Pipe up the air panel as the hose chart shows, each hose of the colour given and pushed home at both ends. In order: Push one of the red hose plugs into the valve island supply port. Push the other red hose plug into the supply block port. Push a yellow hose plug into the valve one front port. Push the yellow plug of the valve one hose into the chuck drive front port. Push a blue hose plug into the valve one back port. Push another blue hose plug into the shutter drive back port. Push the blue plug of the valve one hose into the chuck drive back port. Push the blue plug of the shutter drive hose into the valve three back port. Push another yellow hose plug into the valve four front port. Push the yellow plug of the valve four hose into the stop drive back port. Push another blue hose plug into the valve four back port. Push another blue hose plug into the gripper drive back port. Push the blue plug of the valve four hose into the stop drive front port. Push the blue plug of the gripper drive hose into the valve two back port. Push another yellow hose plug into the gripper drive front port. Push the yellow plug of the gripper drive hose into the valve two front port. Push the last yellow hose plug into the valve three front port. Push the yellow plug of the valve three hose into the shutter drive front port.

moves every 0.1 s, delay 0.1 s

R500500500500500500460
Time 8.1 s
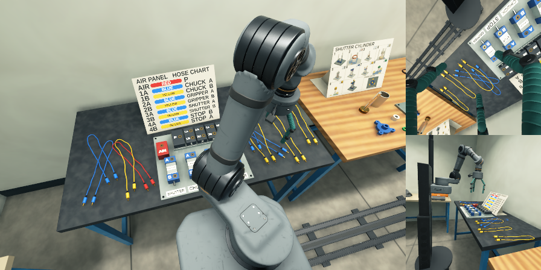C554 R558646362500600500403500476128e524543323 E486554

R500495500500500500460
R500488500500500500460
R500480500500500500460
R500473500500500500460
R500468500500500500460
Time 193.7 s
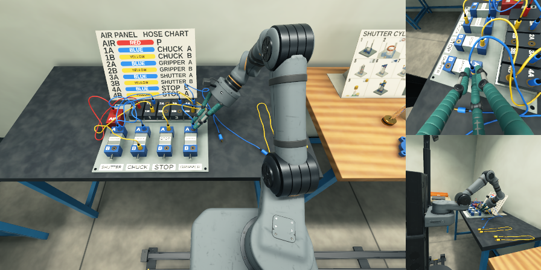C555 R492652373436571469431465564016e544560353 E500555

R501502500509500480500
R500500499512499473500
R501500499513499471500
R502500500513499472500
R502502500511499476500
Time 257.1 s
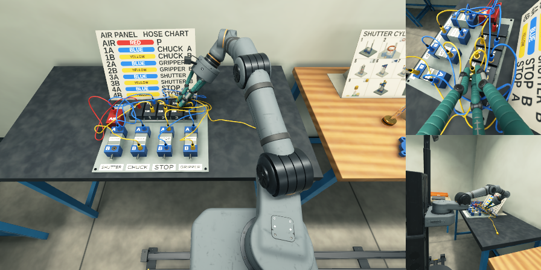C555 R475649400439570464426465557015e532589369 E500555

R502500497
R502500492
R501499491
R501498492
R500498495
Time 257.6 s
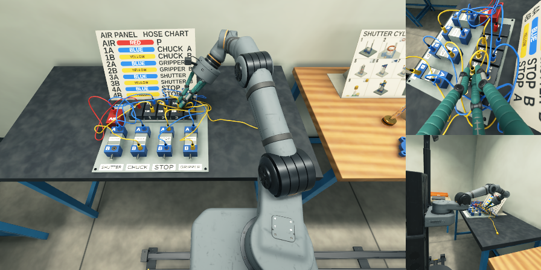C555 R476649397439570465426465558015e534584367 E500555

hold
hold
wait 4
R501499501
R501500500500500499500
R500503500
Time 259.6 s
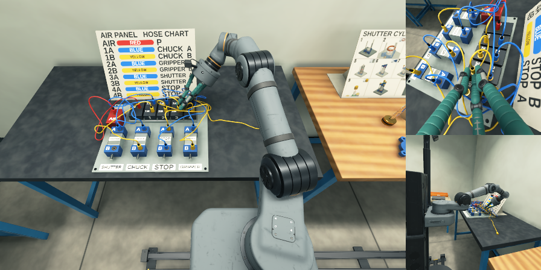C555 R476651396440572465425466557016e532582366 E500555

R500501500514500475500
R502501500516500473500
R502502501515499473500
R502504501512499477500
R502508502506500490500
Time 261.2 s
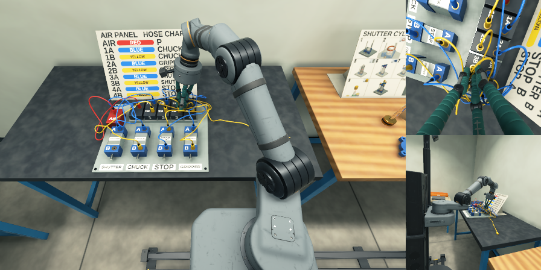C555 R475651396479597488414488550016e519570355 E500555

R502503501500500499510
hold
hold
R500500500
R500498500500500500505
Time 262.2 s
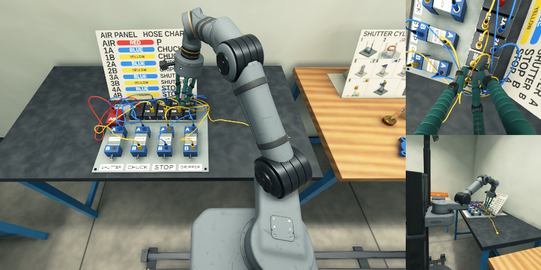C555 R478640397480597489416489553031e519565352 E500555

R523454496503508494500
R537467491503510493500
R551483488503512491500
R557494486502512491500
R558499485501511491500
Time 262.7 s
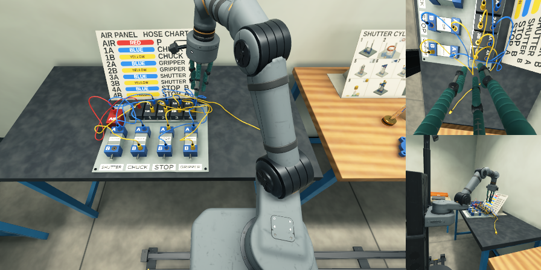C555 R500625392492600498427495568031e530552340 E500555

R557502485501511491500
R557502485501511491500
R557501485501511491500
R557501486501511490500
R557501486500511490500e522495486
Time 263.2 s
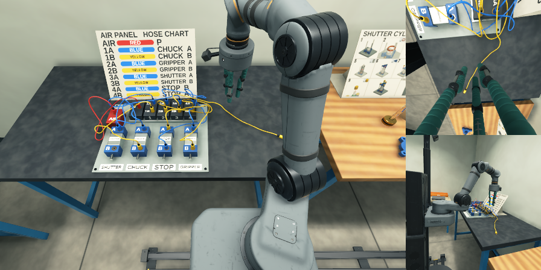C555 R531625384508600501442504582031e544545328 E500555

R557501486499511491500
R558501485499511491500
R557502486499511491500
R555503486499511490500
R554506486499512490500
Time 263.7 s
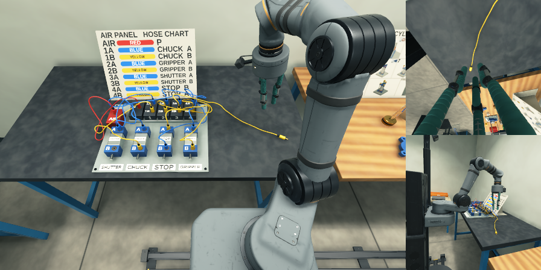C555 R562626376524597497462512592031e555543322 E500555

R549518488498512491500
R541531490498511491500
R528539494498509492500
R517541496498507494500
R511537497499506495500
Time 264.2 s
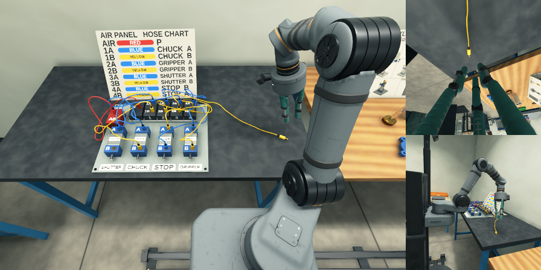C555 R581642371536592488482520596031e559546329 E500555

R509530498500505496500
R506522499500503498500
R504515498500502499500
R502507499500501499500
hold
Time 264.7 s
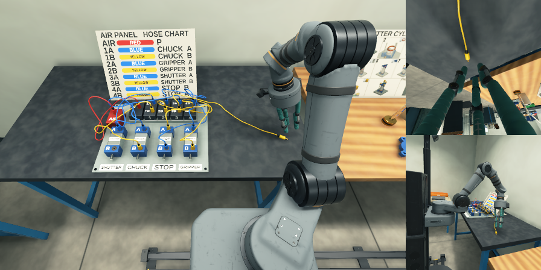C555 R585653370540590484489522597031e559550335 E500555

hold
R500500500
R500501500
R498504500498501496500
R496508499496503491500
R494513498494506486500
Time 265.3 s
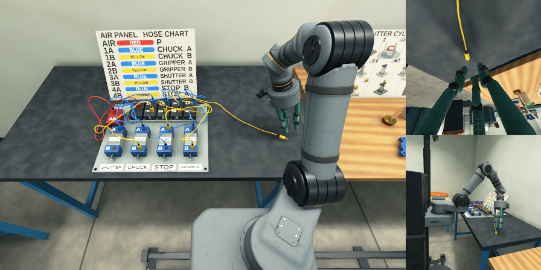C555 R584655370543588482491524597031e556553340 E500555

R493517497493507484500
R493518497493506484500
R494517498494505486500
R496516499497503492500
R499514500
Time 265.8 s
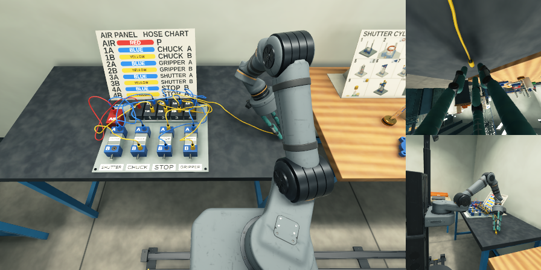C555 R581663369562571466510535593031e544568356 E500555

R500508500
hold
hold
R500504500499499501490
R500504500500499501490
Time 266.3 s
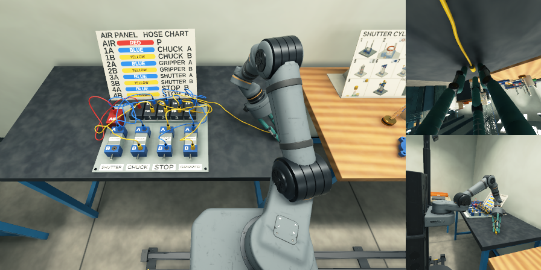C555 R581666369562571466511535593031e543569357 E500555

R500504500500500501490
R501503500500500501475
hold
R501501499
hold
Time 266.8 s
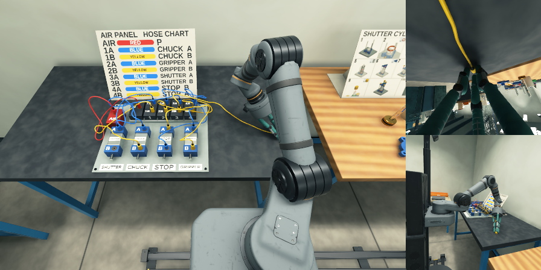C555 R580666369562571467510535593017e543569357 E500555

hold
hold
hold
hold
hold
R499491499500498502500
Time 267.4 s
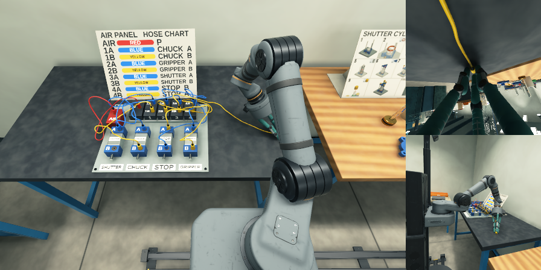C555 R581666369562571467510535593016e543569356 E500555

R498481500501496504500
R497469500503494506500
R496460500504493508500e513466464
R495451500504491510500e517464455
R494445500503490511500
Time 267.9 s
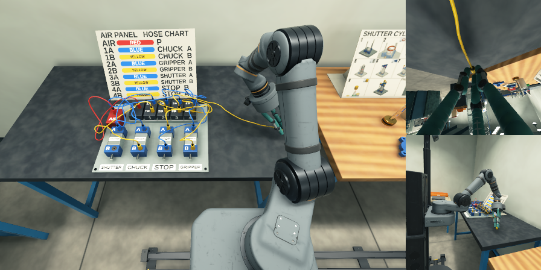C555 R579651369557579477496530595016e549552339 E500555

R494442501503490512500
R491443501502489512500
R482448502502488513500
R469456504502488514500
R455471505501488514500
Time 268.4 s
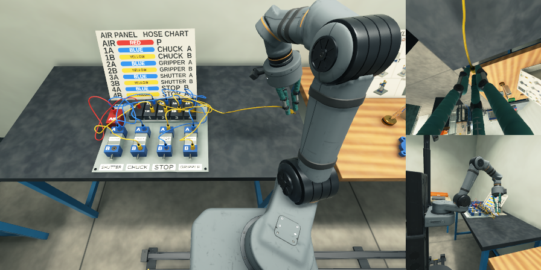C555 R572621370539592494469519593016e555541317 E500555

R445486506500489513500
R441493507499489512500
R440494507499489512500
R440493506499489513500
R441493506499489513500
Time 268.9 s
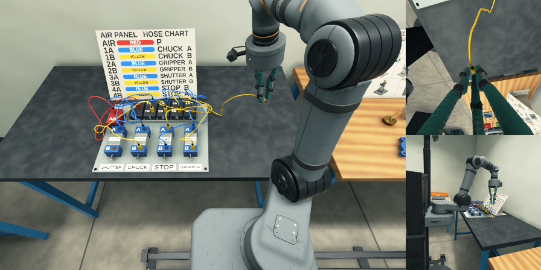C555 R542614373517599500447509584016e548541318 E500555

R441494506499490513500
R441494506498490514500
R440495504498489514500
R440496501497489513500
R440498497497489513500
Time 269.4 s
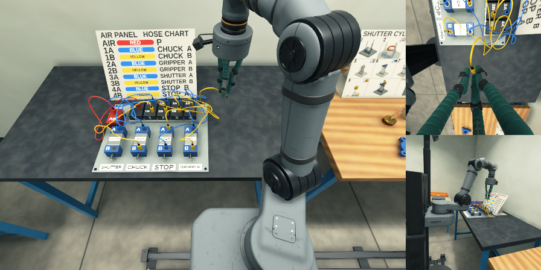C555 R510610375494600498430497571016e538543325 E500555

R440500495496489514500e485509515
R441501493495489514500
R441501493495488514500
R440502492494488513500
R440503491494489513500
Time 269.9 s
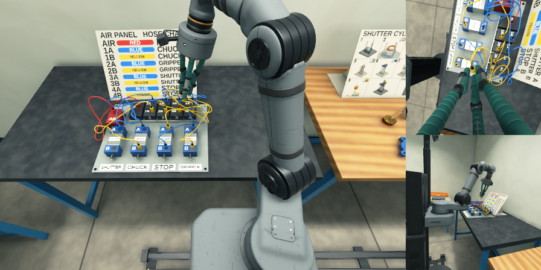C555 R478610372473595485418485555016e526549335 E500555

R441505488494490512500
R443507485494491510500
R444511480495492509500
R446514476495494508500
R447515475495494507500
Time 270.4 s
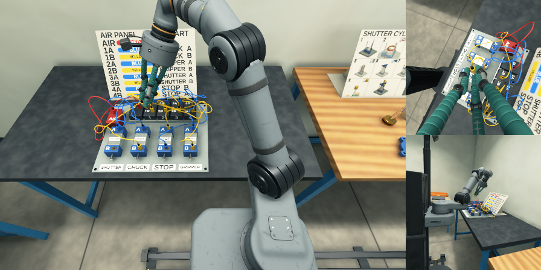C555 R447614363461586468412475542016e510557340 E500555

R448517475495494507500
R452526478494493507500
R459535482494493507500e474529510
R471542490494494507500
R482545496495496506500
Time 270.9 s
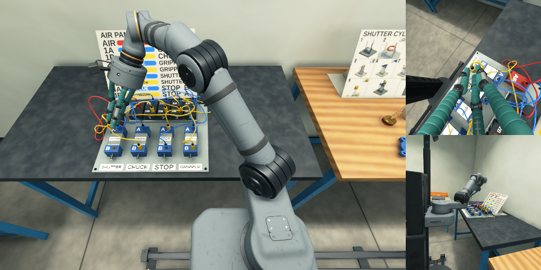C555 R422628351457577453410469532016e494570345 E500555

R489541499496497505500
R492534499497497504500
R495525500498498502500
R497517500499499501500
R498509500500499501500
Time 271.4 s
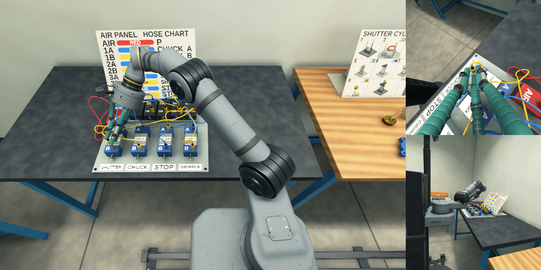C555 R417646350455571446411465529016e490582349 E500555

hold
hold
hold
R500504503
R499508505
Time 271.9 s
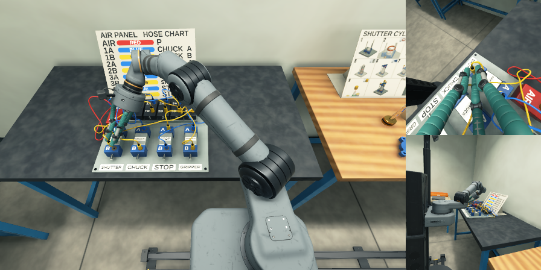C555 R416648351455571446411465528016e489583350 E500555

R499508503
R500506501
R500505499
R500505499
R499506500
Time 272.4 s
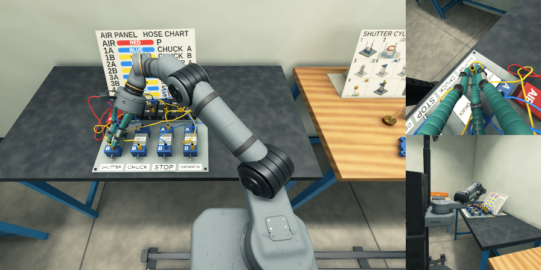C555 R416652351455570445411465528016e489585351 E500555

R500506500
hold
R500504500501500499500
hold
hold
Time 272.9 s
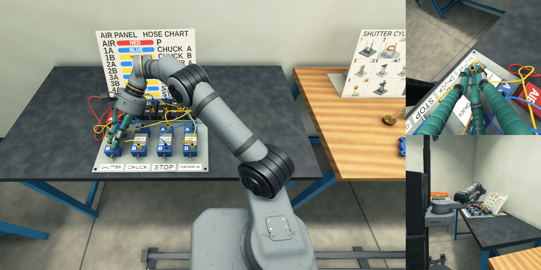C555 R416652351454570445411464529016e489585351 E500555

hold
R500503500508500492500
R500503500517500485500
R500501499523499481500
R501501500525499480500
R501502501523500480500
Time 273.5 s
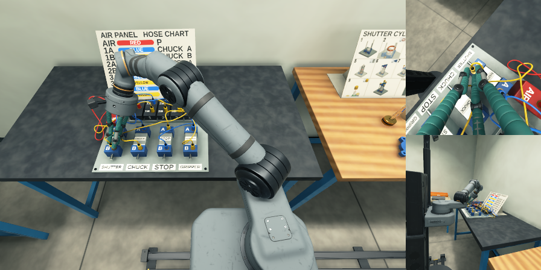C555 R415652351471589465405477521016e481575339 E500555

R501503502520500483500
R502507503509500492500
R502512504499500501500
R503515504496500503500
R502517503
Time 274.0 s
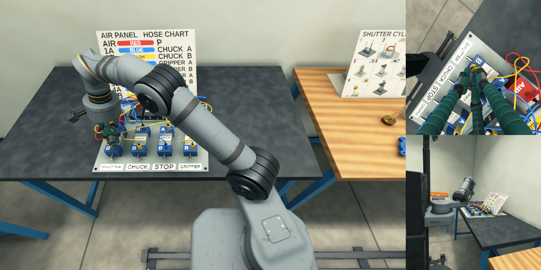C555 R415652351483597482403487518016e476573334 E500555

R500514501500500498500
hold
R500508501
R500505501
R501504501
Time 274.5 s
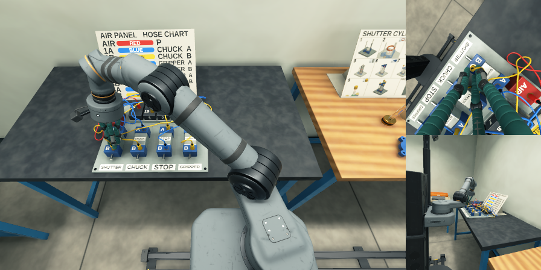C555 R415653351483597481403487518016e476573334 E500555

hold
hold
R501503501
R501502501500500499510
hold
hold
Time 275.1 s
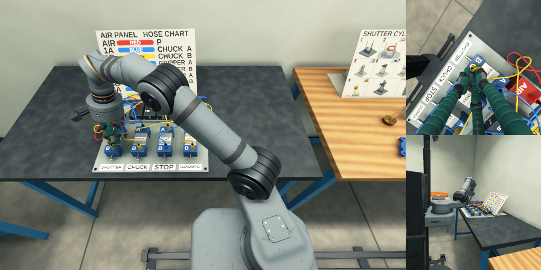C555 R416653351484597481402488518019e476573334 E500555

hold
R500498500
R500491500
R501482500500500500506
R502471500
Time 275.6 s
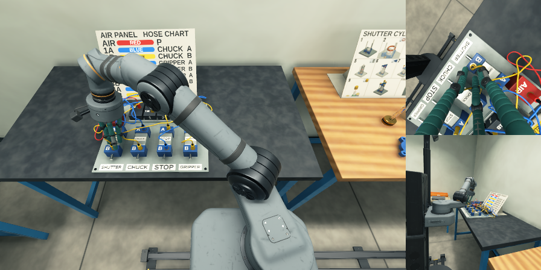C555 R416650351485597481402488518026e477572333 E500555

R505462500
R508453500501501499500
R514447501
R529453501503503497500
R543466503504506495500
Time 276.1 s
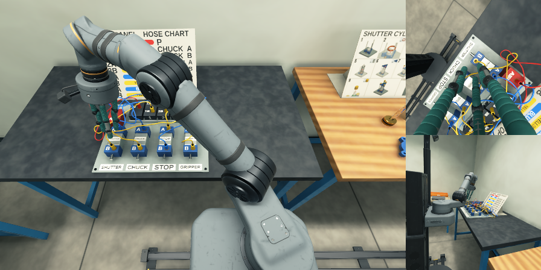C555 R422627352485597483403488519032e482561330 E500555

R553478505504507495500e542475492
R558487507504507495500
R560494508502507496500
R559498509501507496500
R559500509501506496500
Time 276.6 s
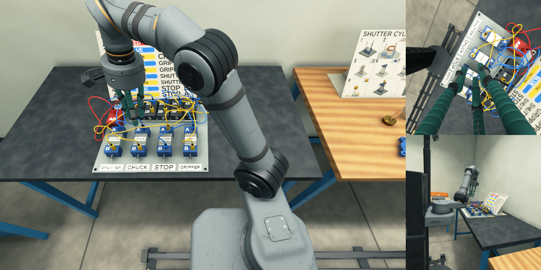C555 R450618355490599492405493531032e507548325 E500555

R560500509501506497500
R560500509501507497500
R559500509501507497500
R558500510501506497500
R558500509501506497500
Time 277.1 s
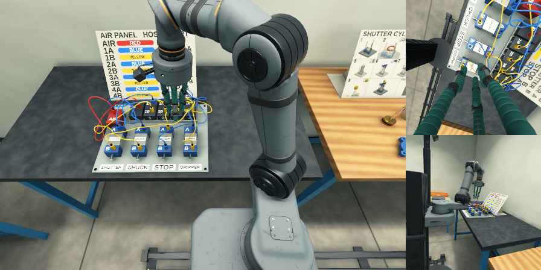C555 R482618360493600496410496543032e530542320 E500555

R558500509501506496500
R556500509501506496500
R551500509501506497500
R545500508501505497500
R538500506501505498500
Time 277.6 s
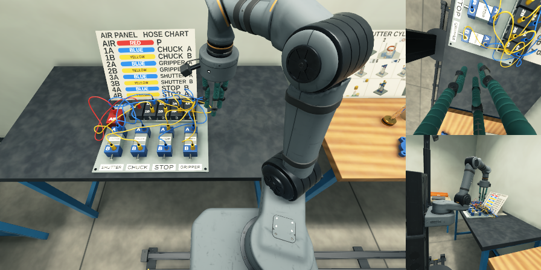C555 R512618364498600499415499553032e545540314 E500555

R531500505501504498500
R523500504500502498500
R516500503500501498500
R507500501500501499500
R502500500
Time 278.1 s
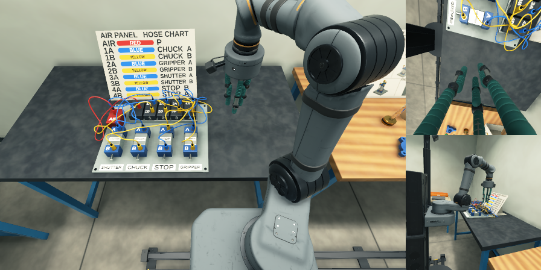C555 R526618367500600500418500557032e549540313 E500555

hold
hold
hold
hold
hold
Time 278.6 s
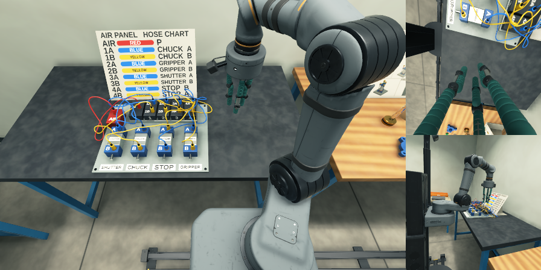C555 R526618367500600500418500557032e549540313 E500555

hold
hold
hold
hold
hold
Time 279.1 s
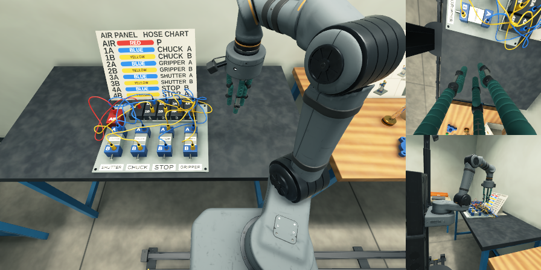C555 R526618367500600500418500557032e549540313 E500555

done
